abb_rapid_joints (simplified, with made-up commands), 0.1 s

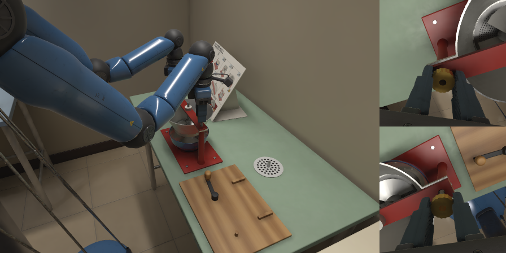R joints -21 30 82 0 -113 -131, 564 -27 232, 0 0 -100, -46 -89 0, 29. L joints 0 32 74 0 -106 137, 620 216 207, 1 0 -100, -68 -74 0, 29. Torso joints 801. Base. Camera 108 -618 721, 46 67 -58, 82 -58 -2
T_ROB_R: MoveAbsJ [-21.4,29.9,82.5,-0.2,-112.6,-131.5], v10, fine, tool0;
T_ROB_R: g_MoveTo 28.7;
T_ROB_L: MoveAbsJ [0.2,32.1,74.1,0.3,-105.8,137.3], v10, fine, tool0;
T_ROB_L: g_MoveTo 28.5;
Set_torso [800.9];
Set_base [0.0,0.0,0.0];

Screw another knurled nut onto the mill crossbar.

T_ROB_R: MoveAbsJ [-21.3,30.0,81.9,-0.2,-112.1,-131.5], v30, fine, tool0;
T_ROB_R: g_MoveTo 0.0;
T_ROB_L: MoveAbsJ [0.1,32.0,73.8,0.2,-105.5,137.3], v20, fine, tool0;
T_ROB_L: g_MoveTo 0.0;
Set_base [0.1,0.0,0.0];
